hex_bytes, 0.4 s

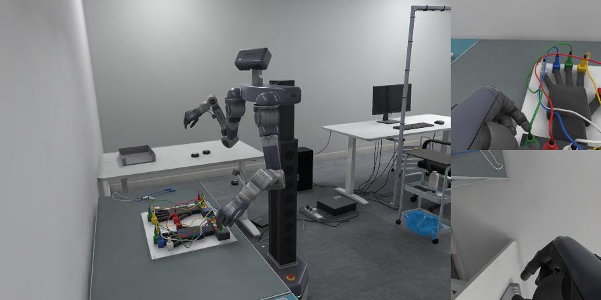R -255 377 2099, -39 77 51, -79 0 -61, 12, tips 15 28 124, 15 65 126, 6 44 74, -10 40 67, -21 39 60. L -41 609 1198, -39 86 33, 65 1 76, 7, tips 15 -31 124, 16 -63 125, 7 -44 75, -10 -40 66, -21 -39 59. Base. Camera 1451, -1 25 97, 100 4 0

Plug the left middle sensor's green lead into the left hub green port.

800800800800800800E0B8008008008008008008008008008008008008008008008077F77FD800800800FF88007C480380182F801800800800800800800800800800800800800
